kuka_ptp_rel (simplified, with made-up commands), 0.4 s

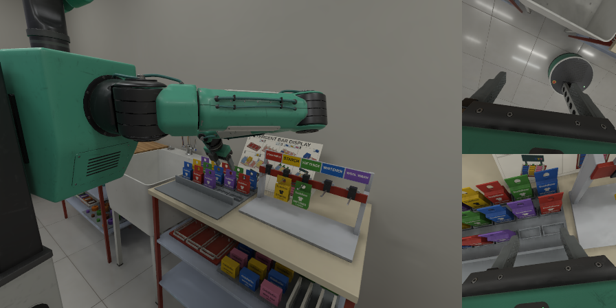R joints 93 54 -111 131 -137 79 100, 532 -248 173, 56 -14 -82, -24 -97 0, 70. L joints 110 90 -86 117 102 -111 29, 401 502 375, 0 0 -100, 0 -100 0, 110. Torso joints 737. Base. Camera -276 -592 481, 89 35 -28, 38 -92 6

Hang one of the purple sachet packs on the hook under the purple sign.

R: PTP_REL {A1 -4.07, A2 -14.86, A3 1.25, A4 -5.82, A5 -0.34, A6 4.64, A7 7.92}
L: PTP_REL {A1 0.00, A2 0.01, A3 0.01, A4 0.05, A5 0.01, A6 0.00, A7 0.04}
